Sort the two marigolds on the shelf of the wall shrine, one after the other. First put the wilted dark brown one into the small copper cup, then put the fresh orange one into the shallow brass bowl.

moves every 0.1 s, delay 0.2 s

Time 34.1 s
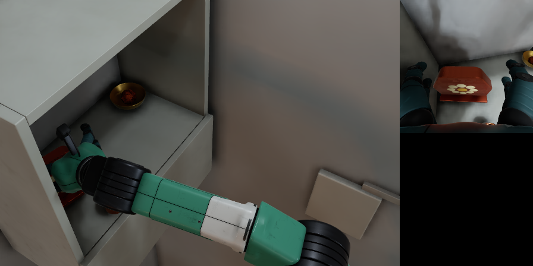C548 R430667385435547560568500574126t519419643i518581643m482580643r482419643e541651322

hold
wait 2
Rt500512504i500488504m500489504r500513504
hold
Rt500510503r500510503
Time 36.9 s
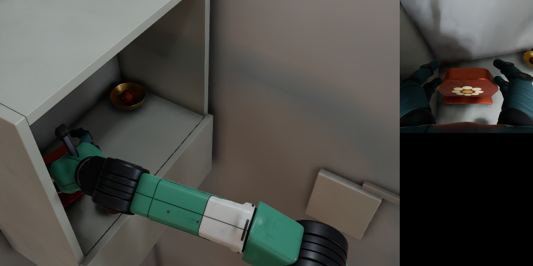C548 R430667385435547560567500574101t518441646i518559646m482565645r482439644e541651322

R507501515500496500500m500487502r500515503
R509501519500494500500m500486502r500515503
R510501523500493500500m500485503r500516503
R511502524500493499500m500484503r500517503
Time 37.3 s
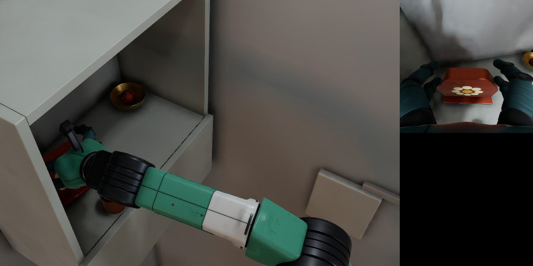C548 R431667388432547557564500576101t518441646i518559646m482564645r482438645e543650325

R511502524500493499500m500484503
R510502524500493500500m500483503r500519503
R509502522500493500500r500520503
R508502519501494500500m500483502r500521503
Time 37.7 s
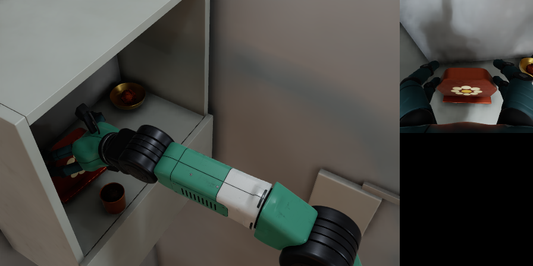C548 R436667397427547550557500582101t518441646i518559646m482562646r482437646e546650330

R505502514501496500500r500522502
R503502509500497500500m500482502r500523502
R502502506r500524502
Rm500481502r500524502
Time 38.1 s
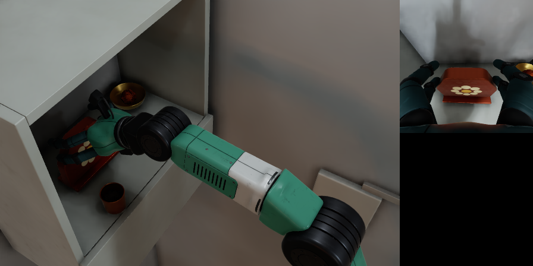C548 R438667403424546545551500586101t518441646i518559646m482562646r482437646e547651333

Rr500525502
Rm500480502r500526502
hold
Rm500479501r500527501
Rt500498500i500503500m500481502r500526502
Rt500486500i500515500m500494505r500513506
Rt500482498i500519498m500502504r500505505
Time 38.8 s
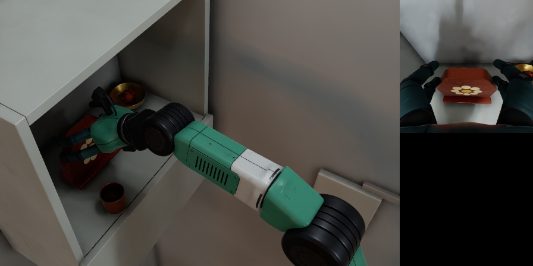C548 R439667404423547544550501587102t518441646i518559646m482562646r482437646e547651333

R499501502t500486498m500504503r500502505
R498501502t500493498m500506500r500499502
R502498499m500508498r500497500
R510493494m500510496r500496499
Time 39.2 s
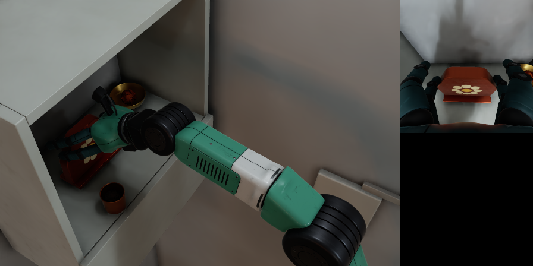C548 R439667404423547544550501587126t519423645i518577645m482567649r482435650e547651333

R520488485500500499500m500509496r500494498
R529485476499500498500r500491496
R538485469498500497500m500503498r500491495
R547487466498500496500
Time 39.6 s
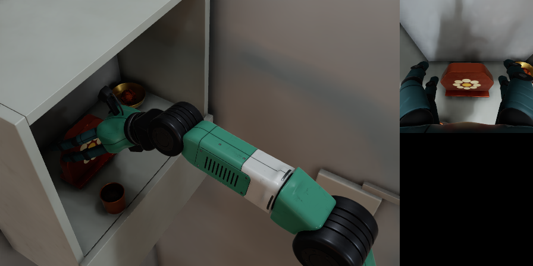C548 R446663399424548544550500587126t519422644i518578645m482577645r482429648e554647328

R552491468497500495500
R554496472497500494500r500498499
R548499478497500494500
R540501484497500495500
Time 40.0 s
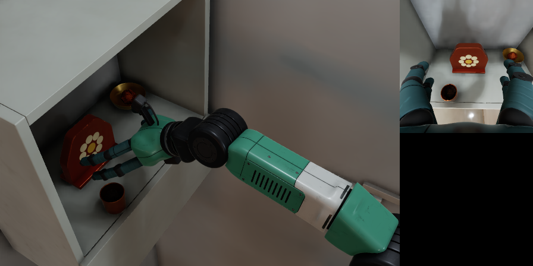C548 R464659388426553542550500587126t519422644i518578645m482578645r482423645e568642319

R529502489
R519502494499500498500
R510501497499500498500
R505500499
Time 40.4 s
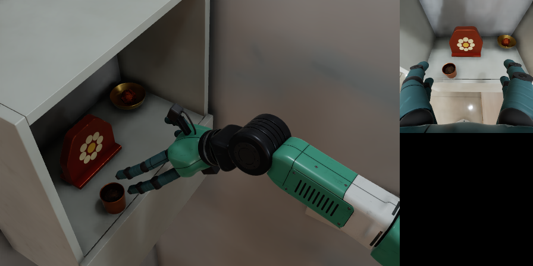C548 R480660381429558541550500587126t519422644i518578645m482578644r482422644e582639309

hold
hold
R500500500
hold
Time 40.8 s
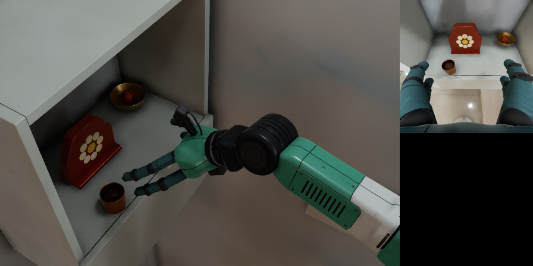C548 R481660381430559540550500587126t519422644i518578645m482578644r482422644e582639309

hold
hold
hold
hold
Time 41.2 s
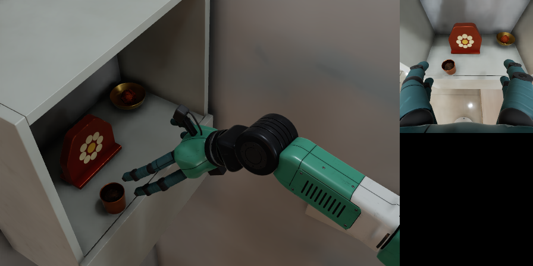C548 R481660381430559540550500587126t519422644i518578645m482578644r482422644e582639309

hold
hold
hold
hold
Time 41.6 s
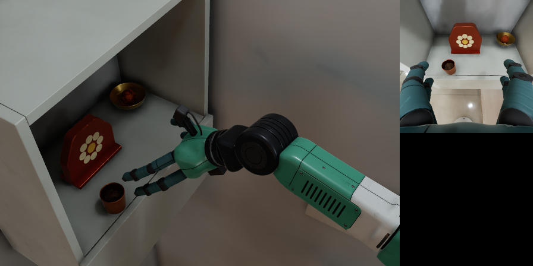C548 R481660381430559540550500587126t519422644i518578645m482578644r482422644e582639309

done
